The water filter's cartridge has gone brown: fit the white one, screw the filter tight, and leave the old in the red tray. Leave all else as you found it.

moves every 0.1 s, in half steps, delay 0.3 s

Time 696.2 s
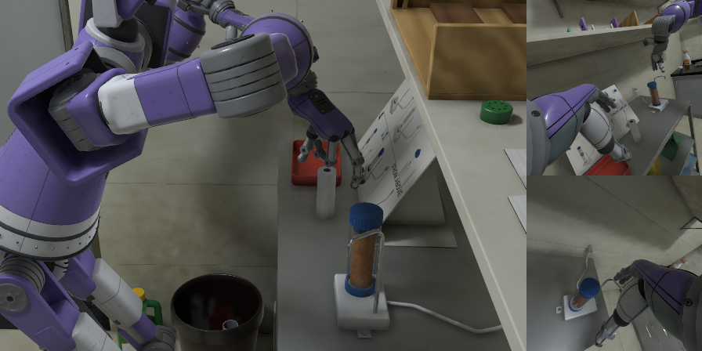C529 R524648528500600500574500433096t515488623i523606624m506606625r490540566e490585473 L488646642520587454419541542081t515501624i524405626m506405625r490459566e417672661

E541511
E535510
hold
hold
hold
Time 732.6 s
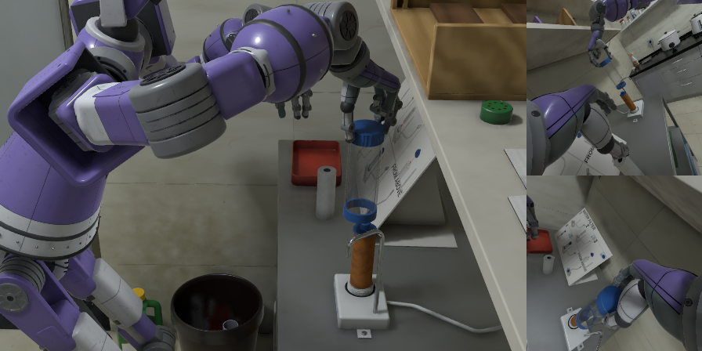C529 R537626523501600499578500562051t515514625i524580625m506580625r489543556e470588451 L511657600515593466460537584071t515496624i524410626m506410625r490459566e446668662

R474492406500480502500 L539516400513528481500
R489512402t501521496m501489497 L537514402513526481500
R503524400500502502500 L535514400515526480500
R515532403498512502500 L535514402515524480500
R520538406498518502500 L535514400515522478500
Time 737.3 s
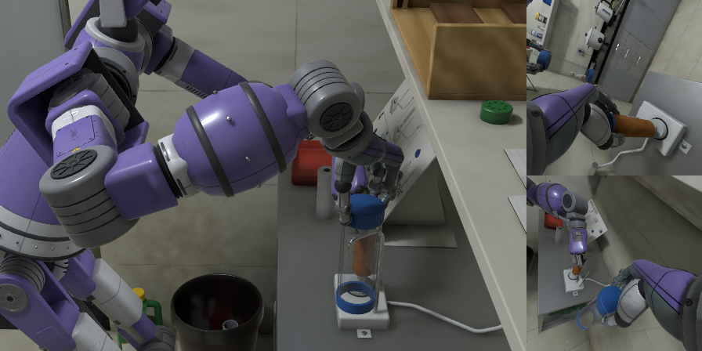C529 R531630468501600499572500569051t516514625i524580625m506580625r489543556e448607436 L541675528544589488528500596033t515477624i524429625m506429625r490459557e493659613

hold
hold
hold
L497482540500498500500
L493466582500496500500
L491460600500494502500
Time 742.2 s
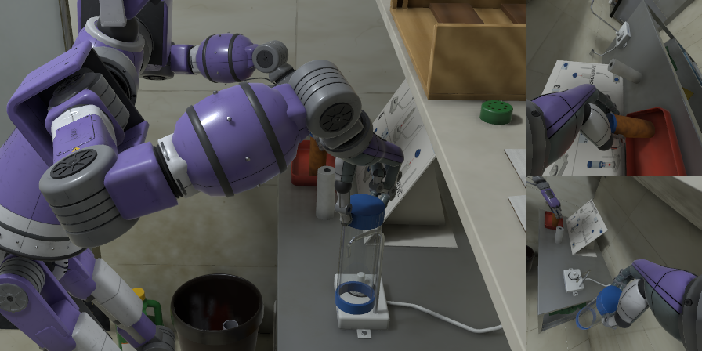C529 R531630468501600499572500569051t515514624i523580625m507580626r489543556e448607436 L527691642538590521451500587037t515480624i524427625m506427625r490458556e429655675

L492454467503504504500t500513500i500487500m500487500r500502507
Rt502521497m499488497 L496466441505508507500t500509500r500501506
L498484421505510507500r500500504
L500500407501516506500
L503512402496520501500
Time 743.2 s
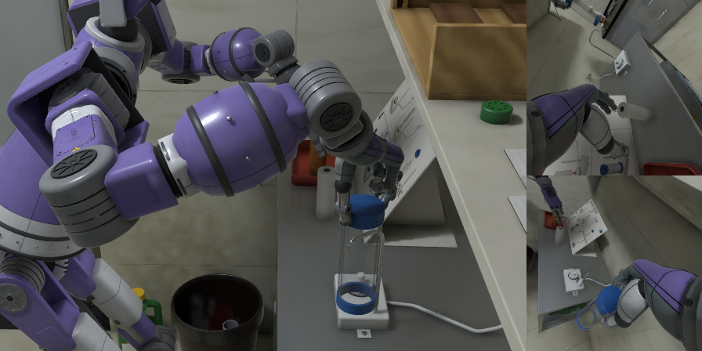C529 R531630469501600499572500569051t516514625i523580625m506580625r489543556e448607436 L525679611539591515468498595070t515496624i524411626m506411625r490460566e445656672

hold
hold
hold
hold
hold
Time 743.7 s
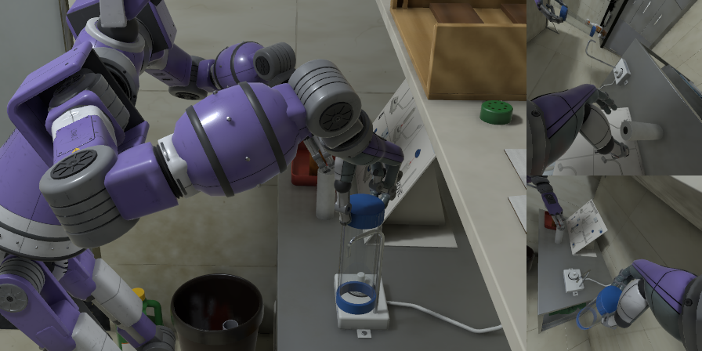C529 R531630469501600499572500569051t516514625i523580625m506580625r489543556e448607436 L526681601544589512474500597070t515496624i524411626m506410625r490460566e451663665

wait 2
L506524501t500496500i500502500m500503500
L512544502t500494500i500504500m500505500
L512548502i500504500m500505500
Rt500522496i500489499 L512542504t500496500i500505500m500505500
L508534503i500501500m500501500
L504522501t500491500i499504500m500504499r500500499
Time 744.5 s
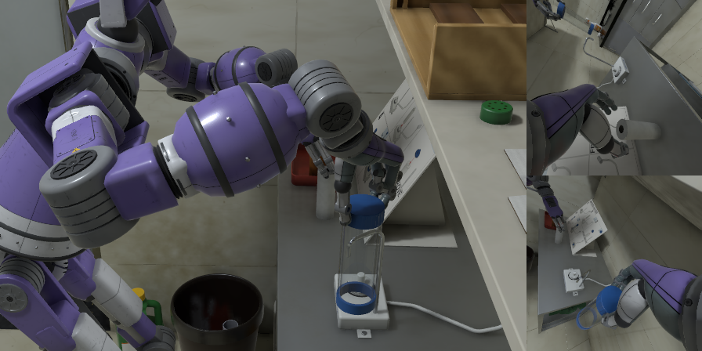C529 R531630468501600499572500569051t516514625i523580625m506580625r489543556e448607436 L527686601544589512474500597065t515493624i524413626m506413625r490460566e450665665

L502512500t500498500i500501500m500502500r500500501
Lt500501500i500501500m500501500r500500501
Lm500499500
Lm500499500
hold
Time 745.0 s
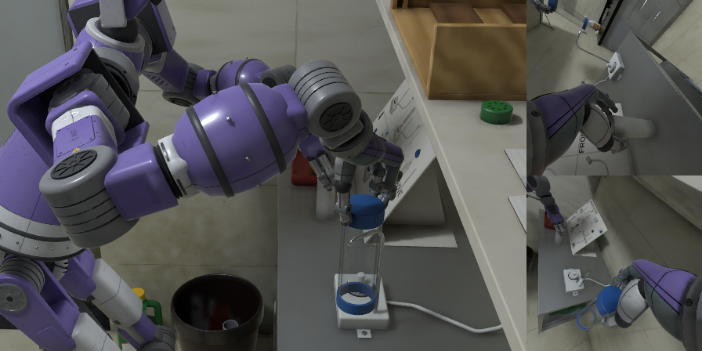C529 R531630468501600499572500569051t515514624i524580626m506580625r489543556e448607436 L529693602544589512474500597051t515485624i524418626m506419625r490460565e448667663

hold
Lt500494500i500505500m500505500
Lt500489500i500511500m500511500
Lt500488500i500512500m500512500
Lt500498500i500501500m500501500
Rt501521497i499490499m500489498 Lt501493499i499503499m500503499r500500498
Lt501485496i499507498m500506497r500500497
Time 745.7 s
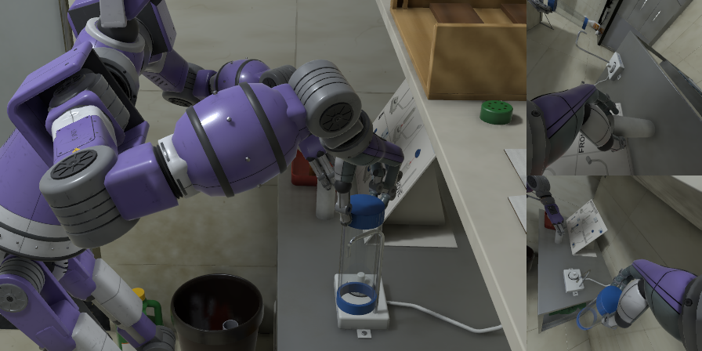C529 R531630468501600499572500569051t515514624i524580626m506580625r489543556e448607436 L529694602544589512474500597040t515481624i524425626m506426625r490460566e448667664

Lt502480495i499511498m500510497r500500497
Lr500500497
L500496500t501482496m500510498r500500497
L500492500r500500497
L500484500r500500497
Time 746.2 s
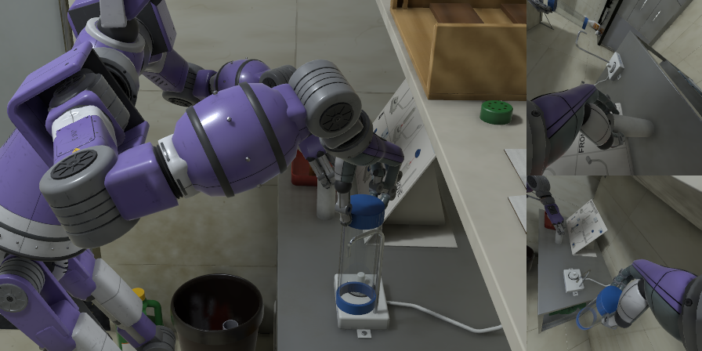C529 R531630468501600499572500569051t515514625i524580626m506580625r489543556e448607436 L529694602544589512474500597033t515476624i524428625m506428625r490460563e448667664

L500476500r500499497
L500470500
L500464500
L500470500r500499498
hold
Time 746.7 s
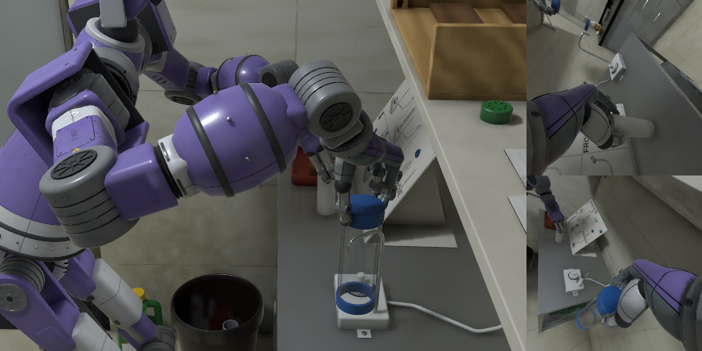C529 R531630468501600499572500569051t515514625i524580626m506580625r489543556e448607436 L529690601544589512474500597033t515477624i524429625m507429625r490459558e449666664

hold
L500500500
hold
hold
hold
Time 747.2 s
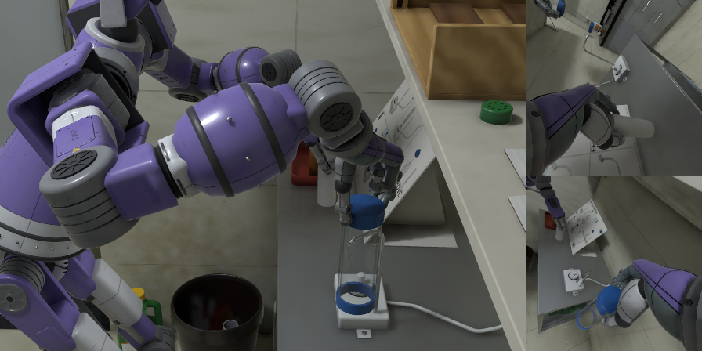C529 R531630468501600499572500569051t515514625i524580626m506580625r489543556e448607436 L529685601544589512474500597033t515477624i524429625m507429625r490458556e451664665

hold
L505486460500502500500
L508474422498504500500
L510472407498506500500
L509474402498510500500
L510478407498512500500e560516427
L510480405498512500500
Rt502521496 L512482405498512500500
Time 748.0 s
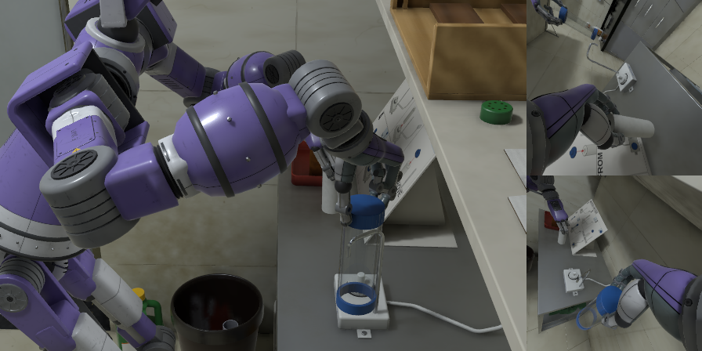C529 R531630468501600499572500569051t515514625i524580626m506580625r489543556e448607436 L531680585544589509478501597033t515477624i524429625m507429625r490458556e461668656

L514484405498514500500
L517488403500516500500
L519490404500518500500
L520494406500518500500
L521498402500518502500e543472433
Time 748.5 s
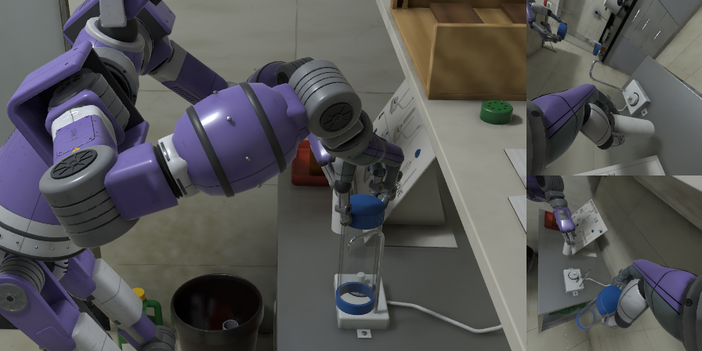C529 R531630468501600499572500569051t516514624i524580626m506580625r489543556e448607436 L534675559544590503490502599033t515477624i524429625m507429625r490458556e477669636

L520502406500516502500e542464439
L521502414500514502500e534468440
L513502445
hold
hold
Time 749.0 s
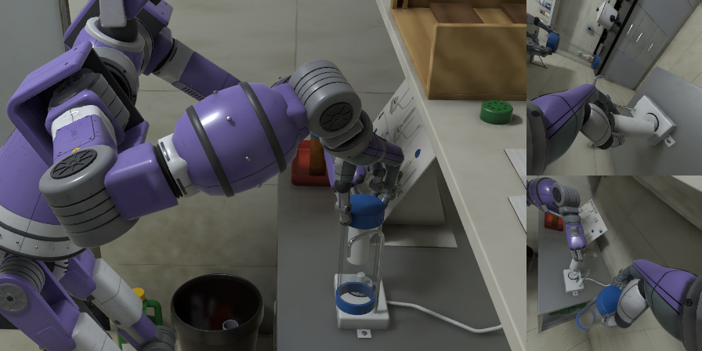C529 R531630468501600499572500569051t516514624i524580626m506580625r489543556e448607436 L540675533543590497506501600033t515477624i524429625m507429625r490458556e489663617

hold
L500500500500502500500
hold
L500500500
hold
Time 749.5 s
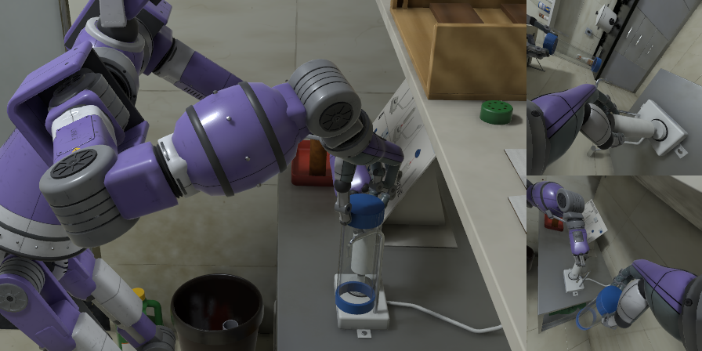C529 R531630469501600499572500569051t516514624i524580626m506580625r489543556e448607436 L541675528543590496508501600033t515477624i524429625m507429625r490458556e491660612

hold
L500506500
L500514500
L500514502
L500510502
L500510500
L500512500
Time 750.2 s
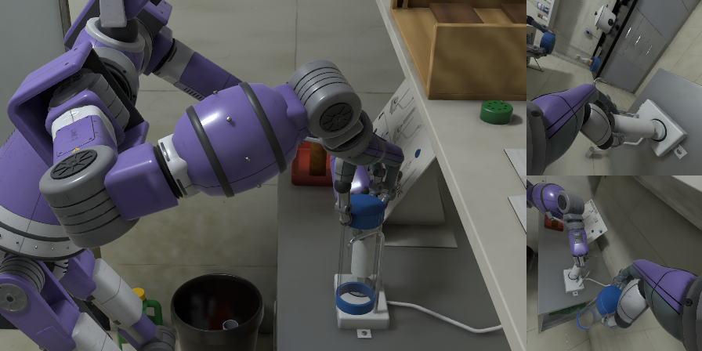C529 R531630468501600499572500569051t516514624i524580626m506580625r489543556e448607436 L541677528542590496509501600033t515477624i524429625m507429625r490458556e491661612

L498508500
hold
hold
hold
hold
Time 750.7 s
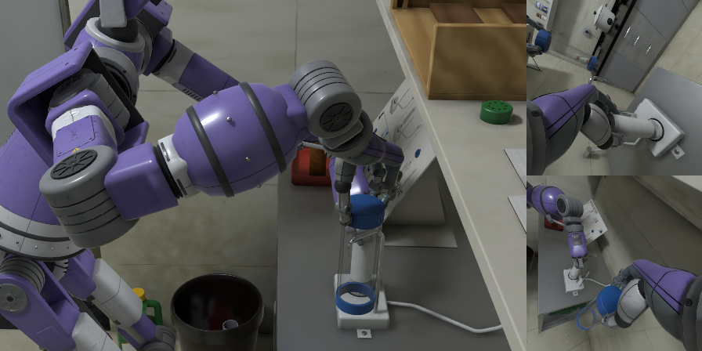C529 R531630468501600499572500569051t516514624i524580626m506580625r489543556e448607436 L541679528542590496509501600033t515477624i524429625m507429625r490458556e490662612

hold
hold
L500508500
L500516500
L500520500
L500516500
L500510500
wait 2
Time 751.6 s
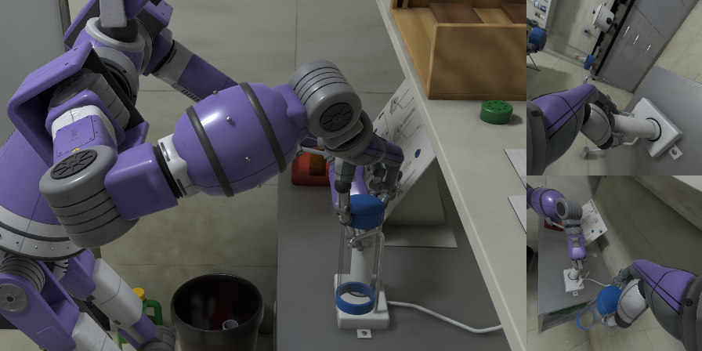C529 R531630468501600499572500569051t516514624i524580626m506580625r489543556e448607436 L541683528543590496509501600033t515477624i524429625m507429625r490458556e489663612

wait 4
Lt500491498i500505499m500505498r500499500
L500500500t501500500i500501500m500501500r500499500
Lt500501500i500499500m500499500r500501500
L500494502t500501500i500498500m500498500r500501500
L496476501t500501500i500497500m500497500
L490456503t500502500i500497500m500497500
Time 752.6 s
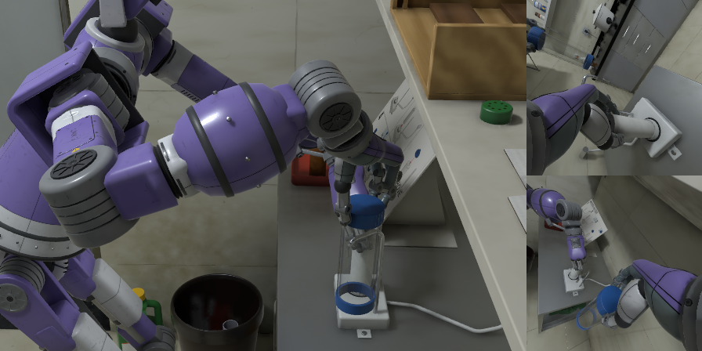C529 R531630468501600499572500569051t516514624i524580626m506580625r489543556e448607436 L541683528543590496509501600035t515478624i524428625m507428625r490457556e489664612

L485446508498496500500t500508500i500492500m500493500r500501504
L485448520498492502500t500509500m500493500r500501505
L483462550497484506500i500495500r500500507
L481474580495474507500r500501506e487500565
L481484598495468509500
